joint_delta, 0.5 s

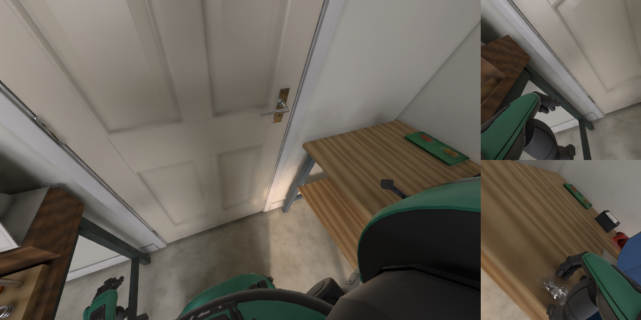R joints 5 -9 77 120 -2 -74 1, 145 -612 798, 0 1 -100, 20 -98 -1, 48, tips 15 15 124, 24 78 125, 6 78 125, -10 40 66, -21 39 59. L joints -45 22 -4 114 -38 -27 67, 254 292 646, 17 5 -98, -95 -26 -18, 77, tips 15 -13 124, 21 -106 124, 4 -106 126, -13 -107 121, -21 -38 54. Torso joints 277. Base. Head -20 42. Camera 117 -29 1330, 63 -25 -74, -34 -94 3

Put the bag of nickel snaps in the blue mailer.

R500500500500500500500484t500509500i500491500m500492500r500500500l500500500 L500500500500500500500501t500499500i499500500m499500500r500500501l500500500
